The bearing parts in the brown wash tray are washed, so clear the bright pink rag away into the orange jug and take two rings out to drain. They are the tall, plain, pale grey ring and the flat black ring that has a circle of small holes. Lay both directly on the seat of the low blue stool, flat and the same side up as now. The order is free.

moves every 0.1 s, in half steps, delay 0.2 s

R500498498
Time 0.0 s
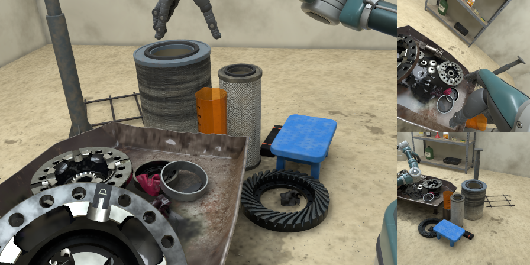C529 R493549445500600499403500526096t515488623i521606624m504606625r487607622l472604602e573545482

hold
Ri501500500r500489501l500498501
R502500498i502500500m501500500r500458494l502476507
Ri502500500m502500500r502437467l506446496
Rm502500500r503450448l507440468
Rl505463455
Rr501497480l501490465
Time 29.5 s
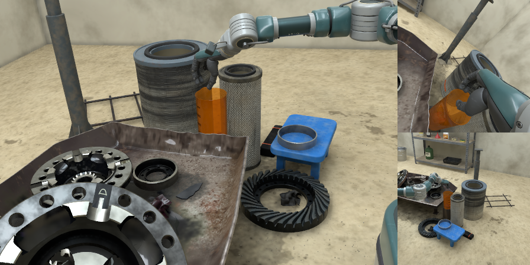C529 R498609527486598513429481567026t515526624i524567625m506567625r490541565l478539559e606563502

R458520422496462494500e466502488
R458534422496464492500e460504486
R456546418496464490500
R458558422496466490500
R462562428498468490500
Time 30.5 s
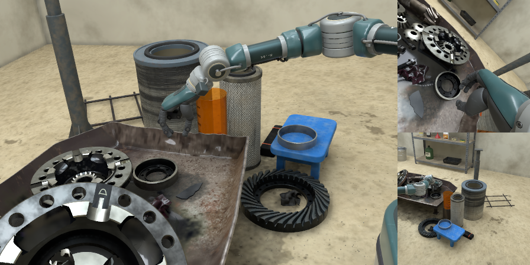C529 R478630488498600501401498513026t515526624i524567625m506567625r490540566l478539559e585569492

R496546492500498500500
R500538498
R502530500
R502516498
hold
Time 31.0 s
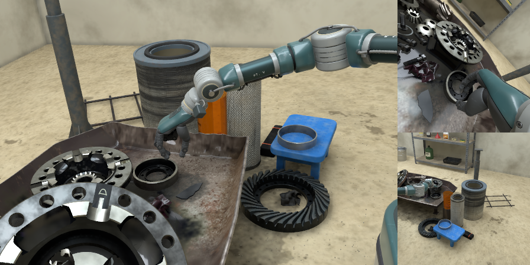C529 R475643484500600500400500507026t515526624i524567625m506567625r490540566l478539559e580576488

hold
hold
R500510506
R498522510
R498534512
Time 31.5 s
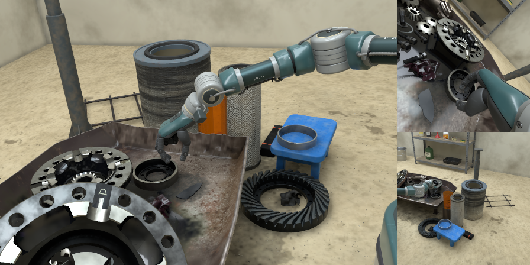C529 R475645484500600500400500507026t515526624i524567625m506567625r490540566l478539559e580577488

R498536510
R500534508
R500528502
R500522500
R502516500
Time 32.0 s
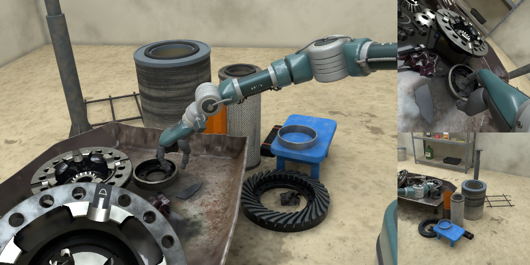C529 R475654486500600500400500507026t515526624i524567625m506567625r490540566l478539559e578581485

R502510500
hold
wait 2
Rt500505500i500495500m500495500
hold
Ri500495500m500495500
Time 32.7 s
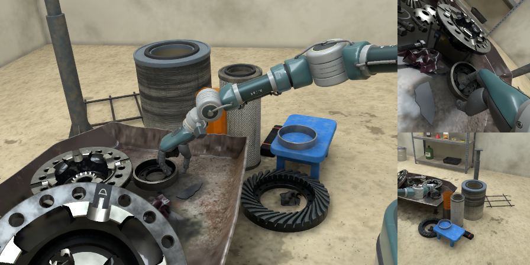C529 R475658487500600500400500507026t515526624i524567625m506567625r490540566l478539559e578583484

Rt500504500i500494500m500495500
Rt500504500i500495500m500495500
Rt500504500i499494500m500495500
Rt500504500i499498500m500495500
Rt499500500m500499500
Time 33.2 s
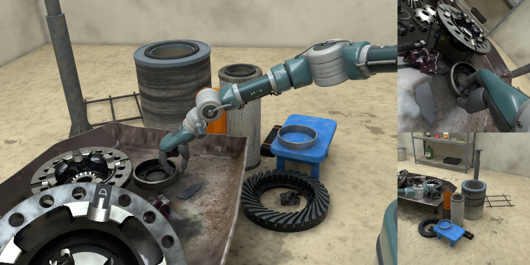C529 R475658487500600500400500507011t515533624i524559626m506559625r490540566l478539559e578583484

Rt501516494i498490496m499492496r500500499l501500499
Rt504533484i497482492m498484491r500500497l501500497
Rt506542474i496477488m498479486
Rt506541476m500479487r500500497l501500497
R508496500t507541475i495477489r500500497
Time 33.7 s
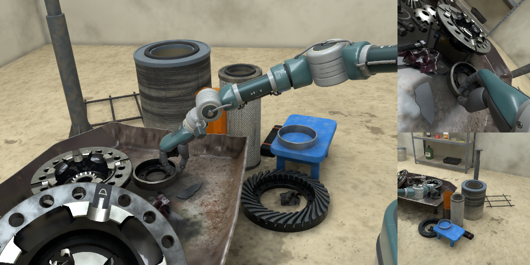C529 R475658486500600500400500507004t515537624i524556625m503556625r490540564l479539557e578583484

R520494502l501501498
R538492508t506540476r500500497l500500498
R554490512
R564492514500500498500r500501497l500500498
R566494512
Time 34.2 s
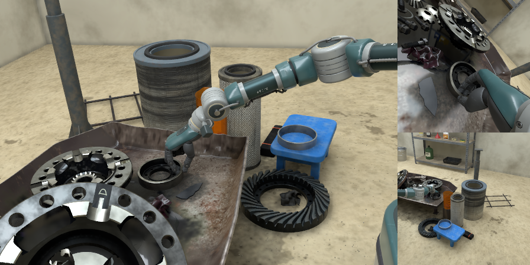C529 R480657488499600500400499507004t516537624i524556625m506556625r490540560l479540554e581582487

R568496512
R568496514i494478489m498478487r500501499l500501499
R566492514
R562484512
R540470506r500501499l500501499
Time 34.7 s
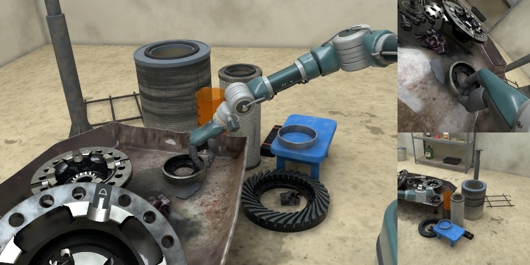C529 R497657492500600500400500507004t516537624i525555625m507556625r490541557l478540552e597579497

R508452500
R472452492
R448470488e452494486
R434490484t505539477m497476484r499501500e438500478
R432494484
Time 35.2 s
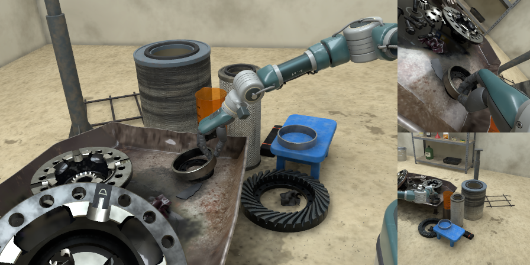C529 R501649492500600500400500507003t516538623i525556626m507557626r490542556l478542551e605575500

R432496486
R432496486
R438502486
R446510486
R460522490
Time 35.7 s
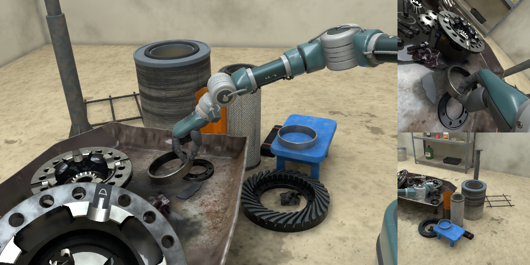C529 R483649488501600500400501507003t516538623i525556626m507557626r490543556l478542551e588577493

R476530494
R490530498
R496524500
R498516498
Rm497478486
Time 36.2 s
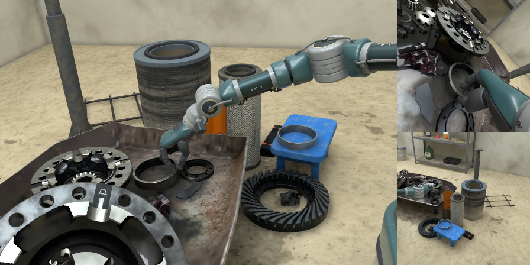C529 R475656486500600500400500507003t516537624i525555625m507556625r490543556l478542551e578581485

hold
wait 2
Rt502523490i496489495m498489494
R500494500t500501500i500499500m500499500
R500488500t500499500i501501500m500501500
R500480500t500499500i501502500m501502500
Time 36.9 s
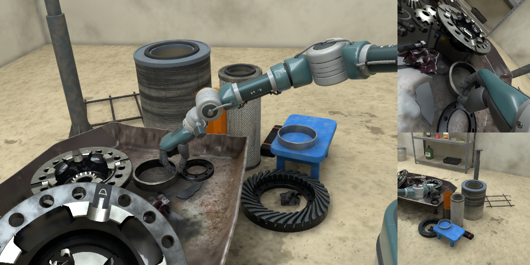C529 R475657486500600500400500507004t516536624i525555625m507555625r490543556l478542551e578583484

R500472498t501500499i500502499m500502499
R504470498500502500500t501499499i500503500m500503500
R520472500500508500500t500493500i500509500m500508500r500499502l500499503
R538478502502516500500t499488501i499514501m500513501r500498506
R556486502500524500500i499512500m500512500r500499505l501498506
